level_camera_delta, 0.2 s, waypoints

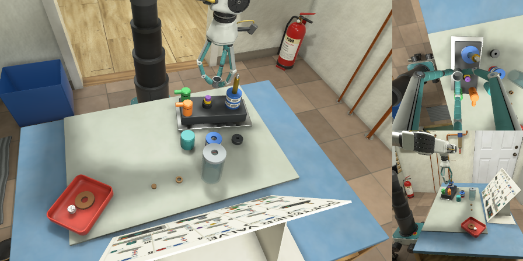R 88 552 677, 0 100 0, -37 0 -93, 24, tips 0 -19 199, 16 9 199, -15 9 199. Base. Camera 1484, 3 76 65, 100 -5 0

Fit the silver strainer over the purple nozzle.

R488502483500500500485t500506498i492495497m508495497 B500500500
